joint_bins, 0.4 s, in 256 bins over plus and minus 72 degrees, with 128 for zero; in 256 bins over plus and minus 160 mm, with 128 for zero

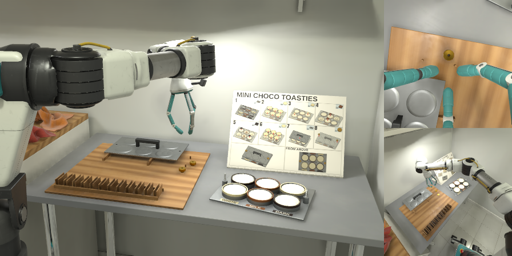R joints 91 46 -96 70 87 -93 -121, 656 -447 902, -11 -14 -98, -83 56 1, 30, tips 0 -22 200, 18 11 199, -19 11 199. Torso joints 347. Base. Camera -831 -408 1421, 95 -4 -32, -3 -100 1

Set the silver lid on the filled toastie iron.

126 116 130 114 133 138 144 44 128 128 128 128 128 128 128 128 128 128 128 128 128
